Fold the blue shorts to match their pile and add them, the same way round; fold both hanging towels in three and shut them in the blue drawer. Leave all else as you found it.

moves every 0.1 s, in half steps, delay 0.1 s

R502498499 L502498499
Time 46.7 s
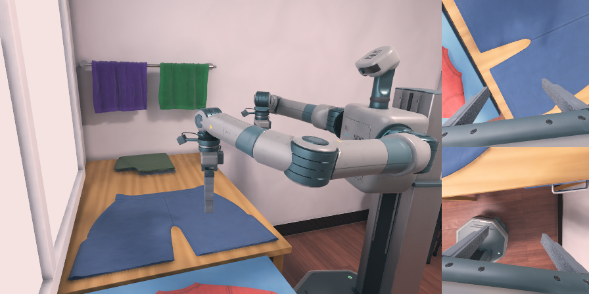C516 R548607593500600500493500600128e578556670 L491608469500600500493500600128e551550409

R491494500501500502500
R477488503500502504500
R454480506500504509500
R433472511501506511500
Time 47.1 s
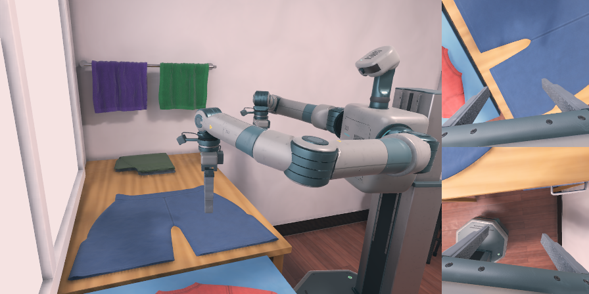C516 R546606593499600500494500600128e578555670 L491608469500600500493500600128e551550409

R416464513500508513500
R403460513501508515500
R397456514502508517500
R393456516503508519500e474484480
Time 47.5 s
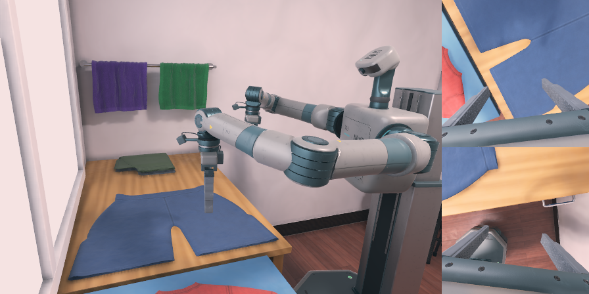C516 R531601596492600500498499600128e575554669 L491608469500600500493500600128e551550409

R394456518501508520500
R394456518501510520500
R394454518501510520500
R393454516501510520500
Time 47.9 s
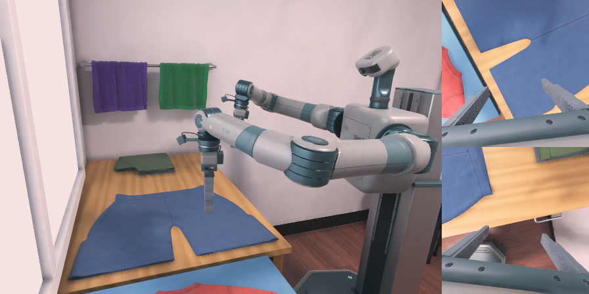C516 R513594599482598502503499600128e571552666 L491608469500600500493500600128e551550409

R393454516503508519500
R393456516503508519500
R394454518501508520500
R394454518501510520500e470480468
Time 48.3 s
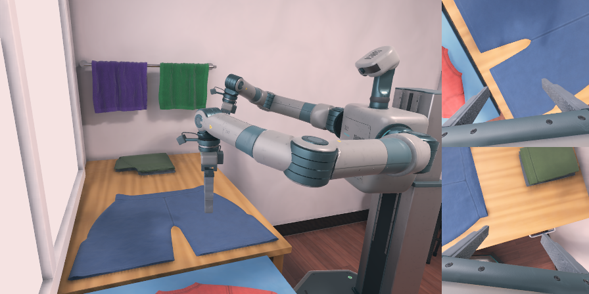C516 R495586602473596504508498600128e566550661 L491608469500600500493500600128e551550409

R394454518501510520500
R393454516501510520500
R393454516501508520500
R393454516501508520500
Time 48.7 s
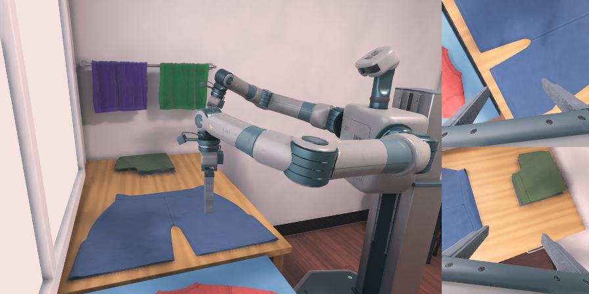C516 R477579605464593506514499599128e561547656 L491608469500600500493500600128e551550409

R396456517503508519500
R402456516503508519500
R414462514502508517500
R431468511500506513500
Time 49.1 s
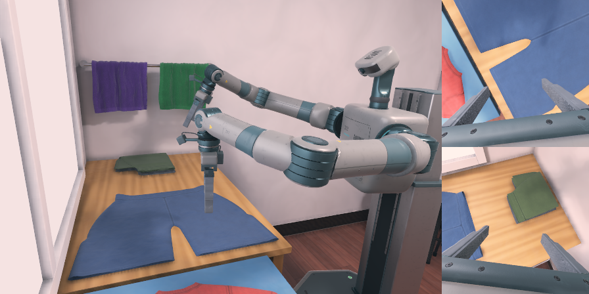C516 R460572608456589509518499598128e555544649 L491608469500600500493500600128e551550409

R454478506501504511500
R477486503
hold
hold
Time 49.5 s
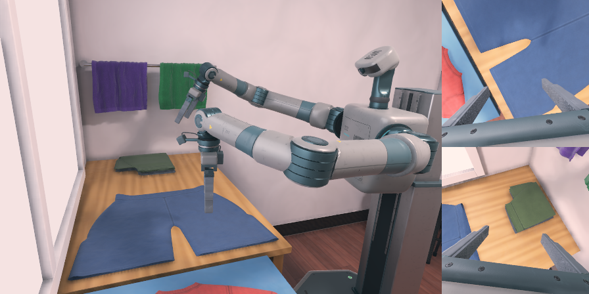C516 R452569610451587510521500598128e552542645 L491608469500600500493500600128e551550409

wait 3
R504498498
R505496497
hold
hold
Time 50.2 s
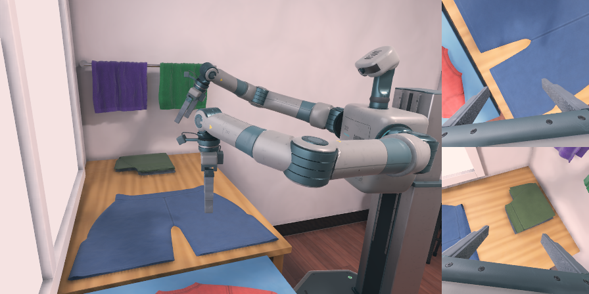C516 R452569610451586511521500598128e552542645 L491608469500600500493500600128e551550409

hold
hold
B503498502
B510494507
B520488514
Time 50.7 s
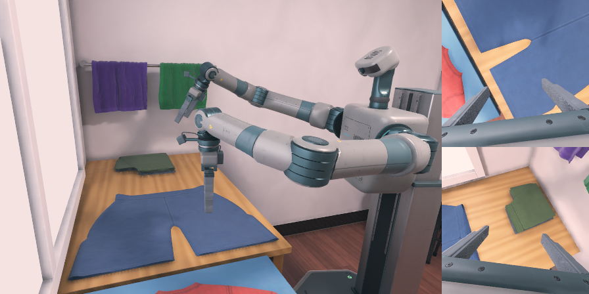C516 R451568609451586510520500598128e552542645 L491608468500600500493500600128e551550409

B530483521
B539478527
B545475531
B549473534
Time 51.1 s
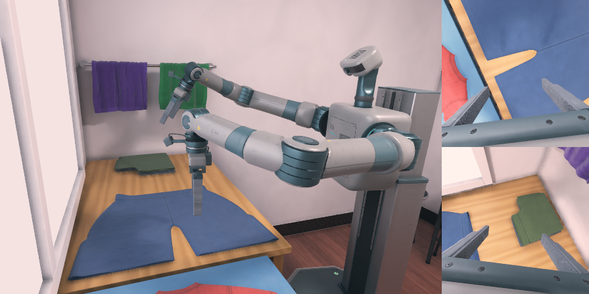C516 R431569602450586507514500599128e532542644 L480608464500600500486500599128e545551409

B550473535
B549474534
B545475532
B540478528
